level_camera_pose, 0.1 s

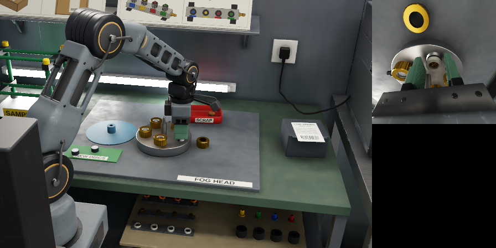R 1 630 1151, 0 100 0, 0 0 -100, 36. Base. Camera 698, 1 47 88, 100 -3 0
R500657538500600500500500400036 B500500500

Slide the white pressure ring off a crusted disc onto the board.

R500657538500600500500500400021
